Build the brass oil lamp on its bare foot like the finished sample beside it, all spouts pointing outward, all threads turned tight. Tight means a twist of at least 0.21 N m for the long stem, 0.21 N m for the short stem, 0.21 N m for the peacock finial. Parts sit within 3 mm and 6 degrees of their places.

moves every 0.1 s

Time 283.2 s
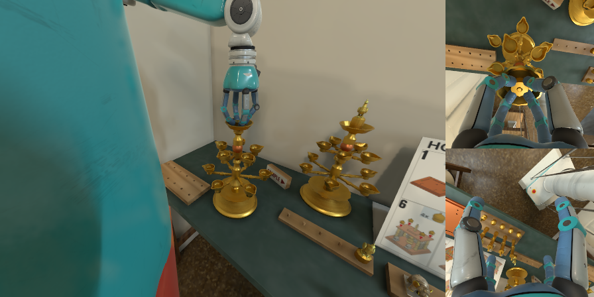C528 R563536221500600499443501582126t500427623i572500623m500572623r428500623e605485162 L512525346500600498598500520019t500516623i516500622m500484622r484500623e443451359 E560528

L499504500500499499500
L499505499
L499504499500500500500
L500502499
Lt500487493i483501491r520501489
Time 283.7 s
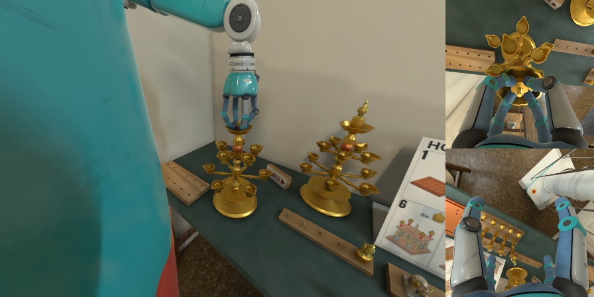C528 R563536221500600499443501582126t500427623i572500623m500572623r428500623e605485162 L512528346501600498598500521019t500516623i516500622m500484622r484500623e443452360 E560528

hold
hold
L499499500500499500500t500493497i491501496m500509496r510501495
Lt500501500i499500500m500501500r501500500
Lt500502500i501500500m500499500r499500500
L500498500500501500500t500503500i503500500m500497500r498500500
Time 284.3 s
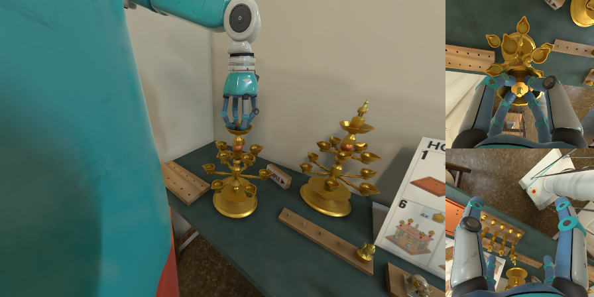C528 R563536221500600499443501582126t500427623i572500623m500572623r428500623e605485162 L512528346501600498598500522022t500518623i518500623m500483623r483500624e443452360 E560528

L500496500t500503500i504500500m500496500r497500500
L500493499t500507500i508500500m500492500r491500499
L499485499t500511500i511500500m500488500r487500499
L501477498500498500500m500491501r489500500e498491498
L513476491500492500500m500494500e511493501
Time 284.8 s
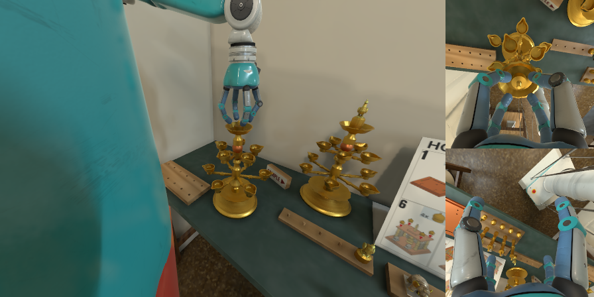C528 R563536221500600499443501582126t500427623i572500623m500572623r428500623e605486162 L513522346501600498598500522043t500528623i528500623m500472623r472500623e443450359 E560528

L527480483500482500500e528497504
L538490475500469501500t500501500r499500500e545502505
L544500471500459501500m500499500
L546510470500453501500
L545516470500450500500
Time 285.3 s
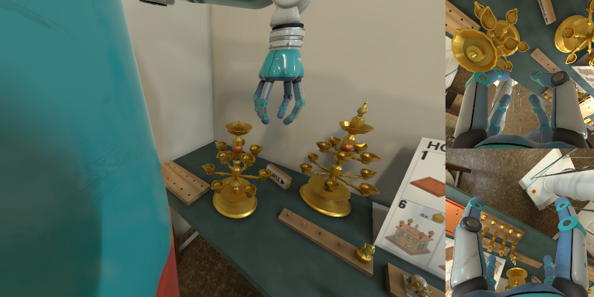C528 R563536221500600499443501582126t500427623i572500623m500572623r428500623e605486162 L533519333500600499567501574048t500531623i530500623m500470623r469500623e467452361 E560528

L544522470500450500500
L543527471500450500500e554516487
L540531473500450500500
L539533474500450500500
L537536475500450500500
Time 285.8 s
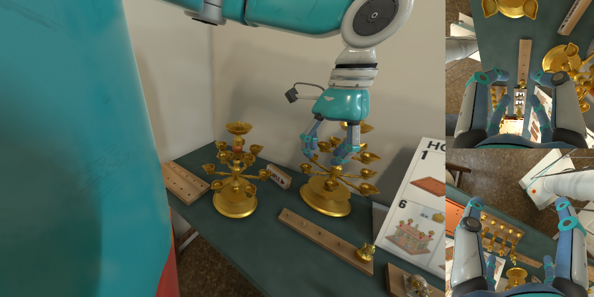C528 R563536221500600499443501582126t500427623i572500623m500572623r428500623e605486162 L557535318500600499479501598048t500531623i530500623m500470623r469500623e496462353 E560528

L535538476500450500500
L534539477500450500500e535528473
L532541478500450500500e532528470
L531542479501451500500
L528541481501454499500
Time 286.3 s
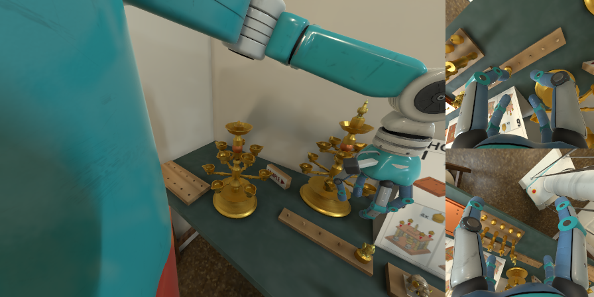C528 R563536221500600499443501582126t500427623i572500623m500572623r428500623e605486162 L576558305499600499409499541048t500531623i530500623m500469623r469500623e515479337 E560528

L523537484500460499500
L518530487500468499500
L512520491500482499500
L507512495
L503505498
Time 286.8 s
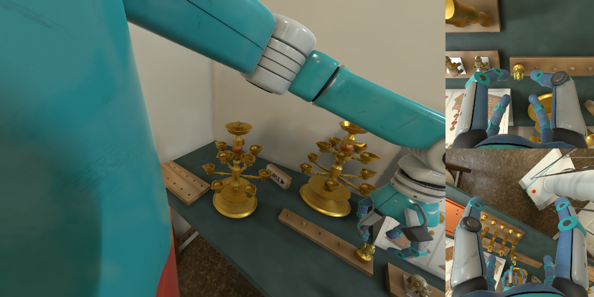C528 R563536221500600499443501582126t500427623i572500623m500572623r428500623e604486162 L585573299500600499400500495048t500531623i530500623m500469623r469500623e522491323 E560528

L500500500500500500500
hold
hold
L499504499
L499511500
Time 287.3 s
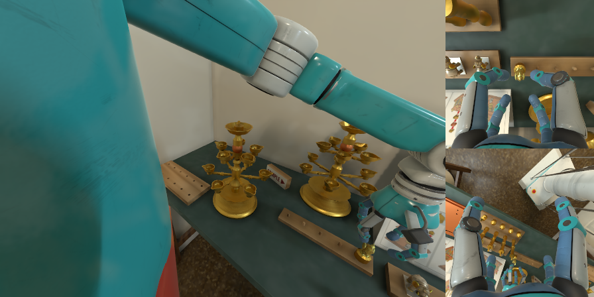C528 R563536221500600499443501582126t500427623i572500623m500572623r428500623e605486162 L585575299500600499400500494048t500531623i530500623m500469623r469500623e522492322 E560528

L499520500
L500526500
L500528499
L500526499
L499518499
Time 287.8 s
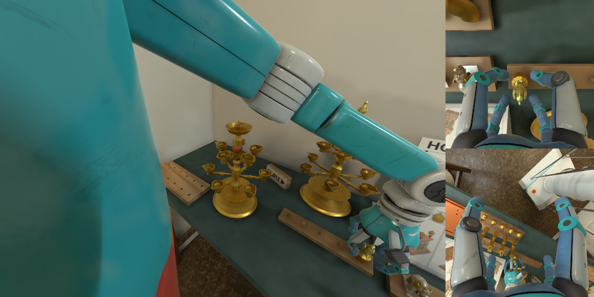C528 R563536221500600499443501582126t500427623i572500623m500572623r428500623e605486162 L585589299500600499400500495048t500531623i530500623m500469623r469500623e522501314 E560528

L499510500
hold
hold
hold
Lt500495500i496500500m500505500r505500500
hold
